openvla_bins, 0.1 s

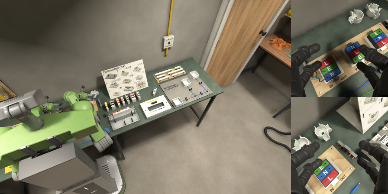R -503 -11 1420, 22 -4 98, 95 25 -20, 70, tips 18 -43 147, 18 43 147, -18 43 147, -18 -43 147. L -755 72 1347, 10 -6 99, 99 11 -9, 69, tips 18 42 147, 18 -43 147, -18 -43 147, -18 43 147. Base. Camera 2161, -1 -60 -80

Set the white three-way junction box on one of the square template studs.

128 128 129 128 128 128 142 128 128 128 128 128 128 128 128 128 128 128 128 128 128 129 128 128 128 141 128 128 128 128 128 128 128 128 128 128 128 128 128 128 128
